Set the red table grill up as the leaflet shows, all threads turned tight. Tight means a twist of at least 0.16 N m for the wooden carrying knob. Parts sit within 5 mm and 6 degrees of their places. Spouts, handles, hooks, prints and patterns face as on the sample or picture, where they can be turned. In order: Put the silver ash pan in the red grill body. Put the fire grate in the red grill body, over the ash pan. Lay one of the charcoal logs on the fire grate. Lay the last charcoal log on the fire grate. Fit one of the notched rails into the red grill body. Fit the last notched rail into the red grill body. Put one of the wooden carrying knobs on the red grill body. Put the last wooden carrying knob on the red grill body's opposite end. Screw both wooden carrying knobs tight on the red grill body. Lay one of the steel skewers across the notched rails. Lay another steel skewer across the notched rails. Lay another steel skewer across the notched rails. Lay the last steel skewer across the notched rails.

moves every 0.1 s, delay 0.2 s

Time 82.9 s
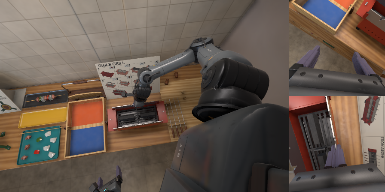C568 R488700313476597496486500599003e569615351 L456691217477584549586494551094e534640135 E431569

hold
hold
hold
hold
hold
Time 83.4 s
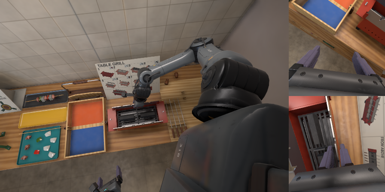C568 R488700313476597496486500599022e569615351 L456691217477584549586494551094e534640135 E431569

hold
hold
hold
hold
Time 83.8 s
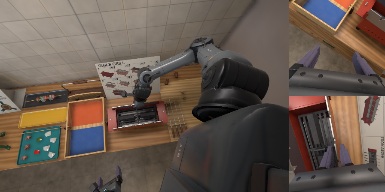C568 R488700313476597496486500599022e569615351 L456691217477584549586494551094e534640135 E431569

hold
hold
hold
R500486500
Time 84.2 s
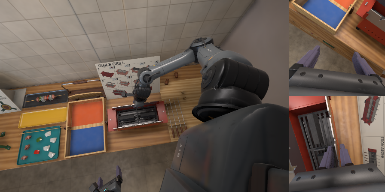C568 R488700313476597496486500599022e569615351 L456691217477584549586494551094e534640135 E431569

R500473500500501500528
R502469503500507499500
R506473505500514497500
R513483513500517497500
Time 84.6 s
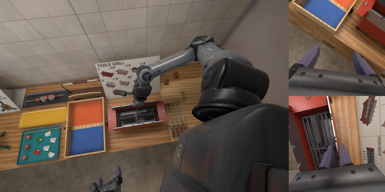C568 R488693314476597497488500599022e568612354 L456691217477584549586494551094e534640135 E431569

R520493520500518497500
R526499524500518497500
R525500524500518498500
R526499524501518498500
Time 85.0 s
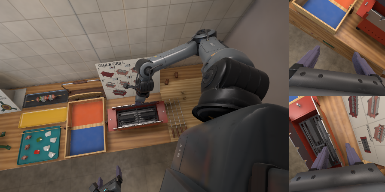C568 R495686320480598502514501599050e572604357 L456691217477584550586494551094e534640135 E431569

R526499525501518498500
R526500525500518498500
R526499525501518499500
R526499524501518499500
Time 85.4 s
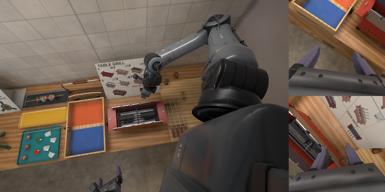C568 R507686331485599508541499591050e579589361 L456691217477584549586494551094e534640135 E431569

R526499524501518499500
R526499525502517500500
R526499525502517500500
R527499524502518500500
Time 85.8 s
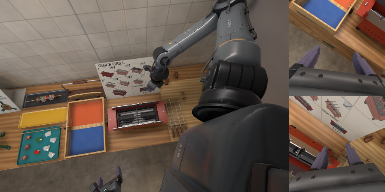C568 R518686342489598513565497576050e579570364 L456691217477584550586494551094e534640135 E431569

R526499524502518500500
R525500524502518500500
R523502522502517500500
R522504519503517500500
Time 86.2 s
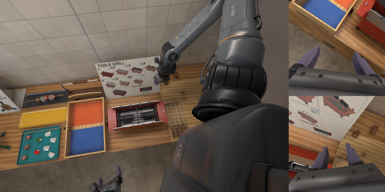C568 R530685353493598519583495555050e576556365 L456691217477584549586494551094e534640135 E431569

R520507518503517501500
R518510517503517501500
R516513515503518501500
R514516512503518501500
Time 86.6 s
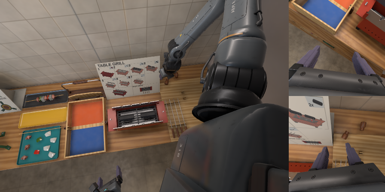C568 R540688361498597524595494531050e575554365 L456691217477584549586494551094e534640135 E431569

R513519511503517501500
R510521509504517501500
R507523507504517502500
R505526505504517502500
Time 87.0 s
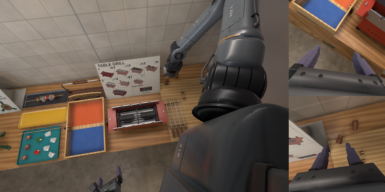C568 R546695367504596528600495503050e578563365 L456691217477584549586494551094e534640135 E431569

R504528503504517501500
R502526501504515501500
R501522501503512502500
R501513501502506501500
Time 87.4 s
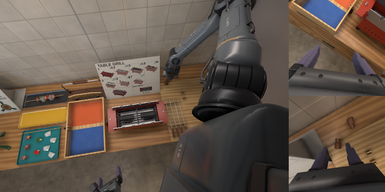C568 R548707369510594532597498477050e582579363 L456691217477584549586494551094e534640135 E431569

hold
R499499500500500500500
hold
hold
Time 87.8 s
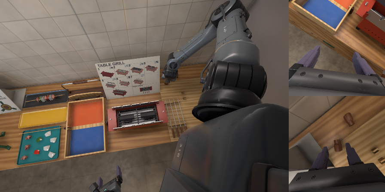C568 R548712369511593534595500469050e582583362 L456691217477584549586494551094e534640135 E431569

R501511500501500500500
R501522500
R501526498501500500500
R501525500502500499500
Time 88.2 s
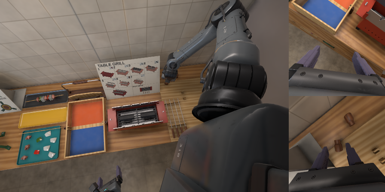C568 R548715369511593534595500469050e583588360 L456691217477584549586494551094e534640135 E431569

R501521500
R500515499501500500500
R500512501
R500511500
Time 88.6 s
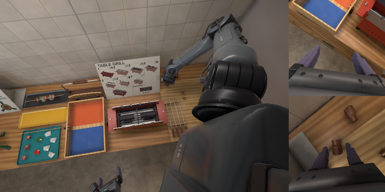C568 R549725369512593536595499469050e584597357 L456691217477584549586494551094e534640135 E431569

R499506500
R500502500
hold
R501500500500500500460
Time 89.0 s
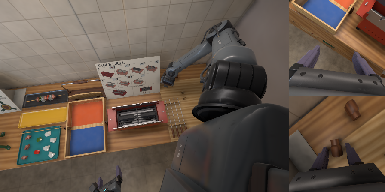C568 R548729369512592536595500469050e584600355 L456691217477584549586494551094e534640135 E431569

R500500500500500500460
R500501500500500500460
hold
hold
R500500500500500500460
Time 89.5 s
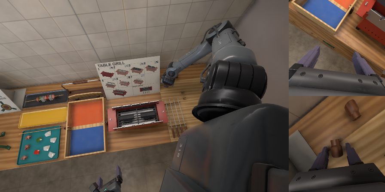C568 R549729369512592536595500469049e584600355 L456691217477584549586494551094e534640135 E431569

R500500500500500500490
R500500500500500500490
R500500500500500500490
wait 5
R499489500498501503500
R499478500497502506500
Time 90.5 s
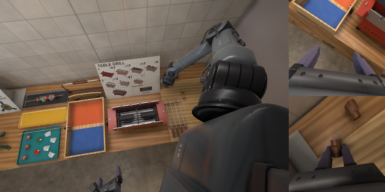C568 R549729369512592536595500469030e584600355 L456691217477584549586494551094e534640135 E431569

R498473500495503510500
R497474496493505513500
R496476491491506514500
R495479485490505514500
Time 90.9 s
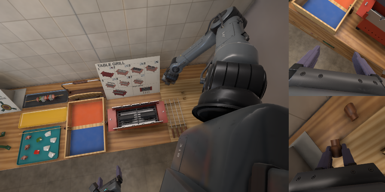C568 R548719368500596529592511463030e584584361 L456691217477584549586494551094e534640135 E431569

R494484479490505513500
R494487474490506513500
R493489471489506513500
R493489471489505513500
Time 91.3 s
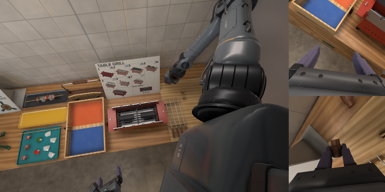C568 R545711359482597516585523453030e581572363 L456691217477584549586494551094e534640135 E431569

R494488472489505513500
R494488471489505512500
R493488471489505512500
R493488471488505512500
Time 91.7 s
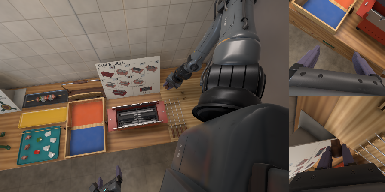C568 R542705346464593502576530442030e581568364 L456691217477584549586494551094e534640135 E431569

R494488470487505512500
R494488470487504511500
R494488470487504510500
R494487471486504510500
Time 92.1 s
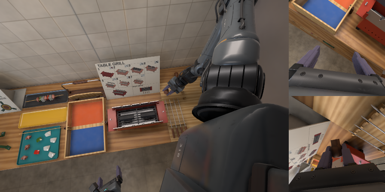C568 R539700333448584488565530431030e582569363 L456691217477584549586494551094e534640135 E431569

R494487471486503510500
R494487471486503510500
R494487471485503510500
R495487471485503510500
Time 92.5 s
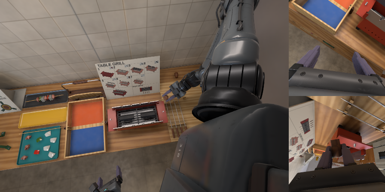C568 R536694320435571474557524421030e584573362 L456691217477584549586494551094e534640135 E431569

R495487472486503509500
R495489474486503509500
R496495478485502509500
R497502483485502509500
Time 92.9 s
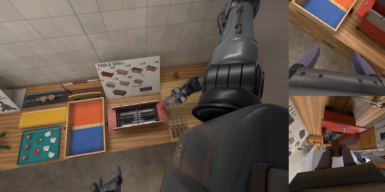C568 R534688307424554464550514414030e589580360 L456691217477584549586494551094e534640135 E431569

R497508489487502507500
R498512494489501505500
R499509498493500503500
hold
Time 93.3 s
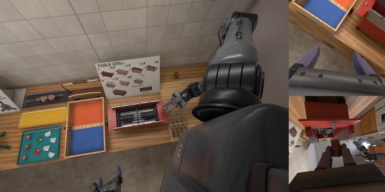C568 R533691302418536457547501412030e594591354 L456691217477584549586494551094e534640135 E431569

hold
hold
R500506501
R500512501
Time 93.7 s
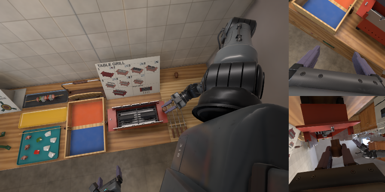C568 R532692302417535456547499412030e594593353 L456691217477584549586494551094e534640135 E431569

R500511500
R500508500
R500506501
R500506500
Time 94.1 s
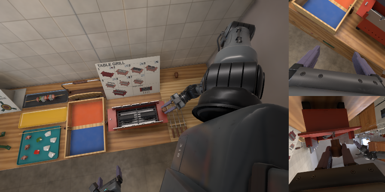C568 R532697302417535456547500412030e595596351 L456691217477584549586494551094e534640135 E431569

R500506500
R500506500
hold
hold
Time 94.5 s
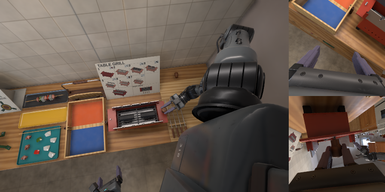C568 R532699302417535456547500412030e596598350 L456691217477584549586494551094e534640135 E431569

R500501500500500500516
hold
hold
R500500500
hold
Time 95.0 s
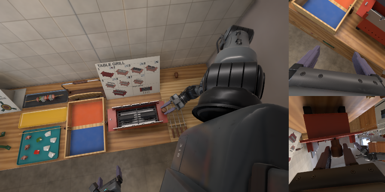C568 R532699302417535456547500412046e596599350 L456691217477584549586494551094e534640135 E431569

hold
hold
R500487500
R500473500501500500504
R501470502506500499500
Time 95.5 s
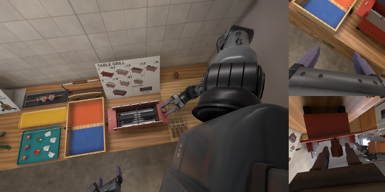C568 R532697302417534456547499412046e595597351 L456691217477584549586494551094e534640135 E431569

R502473504511500497500
R505485512514499496500
R508497521516498495500
R510505527517498495500
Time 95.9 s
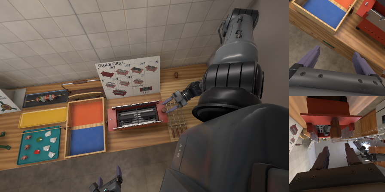C568 R534686305419544461548511413050e591583358 L456691217477584550586494551094e534640135 E431569

R511508530517498495500
R512509530517498494500
R512509531517497494500
R512509531516497494500
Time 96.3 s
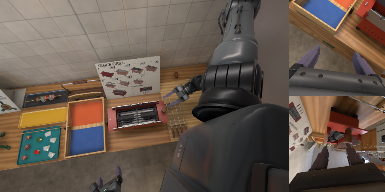C568 R539689318425560472552528420050e587576361 L456691217477584549586494551094e534640135 E431569

R512509531516497493500
R513509531516496492500
R513508531516496492500
R513508531515495492500
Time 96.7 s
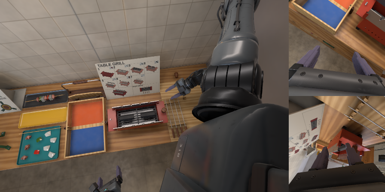C568 R544693332434573485561541432050e583571363 L456691217477584549586494551094e534640135 E431569

R513508531515495491500
R512508532515495491500
R513508531514495490500
R513508531514495490500
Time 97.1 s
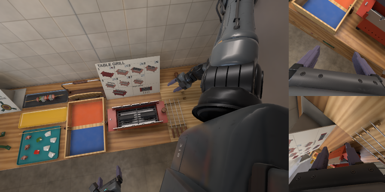C568 R550697346445583498571546447050e581566364 L456691217477584549586494551094e534640135 E431569

R513507531514495490500
R513507531513494490500
R513507532513494489500
R514507531513494488500
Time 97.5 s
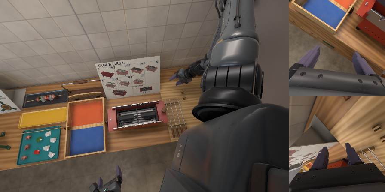C568 R556700360458590512582544464050e579564364 L456691217477584549586494551094e534640135 E431569

R513507530512494488500
R513507531511494488500
R514507531511494487500
R514506530510493487500
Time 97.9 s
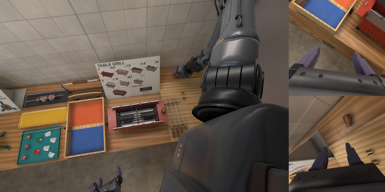C568 R562703374473593526592533479050e578564365 L456691217477584549586494551094e534640135 E431569

R513507529510493487500
R511511525510494486500
R509515518509494486500
R506517511508495488500
